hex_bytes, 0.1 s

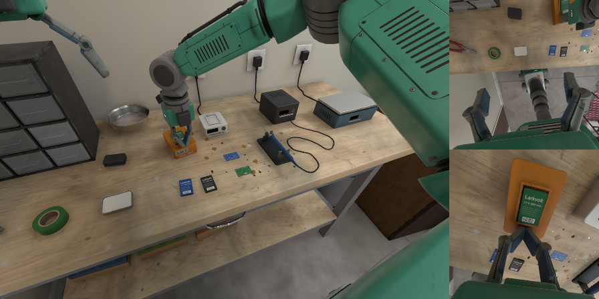R -123 383 457, 0 100 0, 85 0 52, 0. L -244 119 270, 0 100 0, 88 0 48, 116. Camera 434, 0 67 74, 100 0 0

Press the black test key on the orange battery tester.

7FF800800800800800FFF7FF800800800800800000
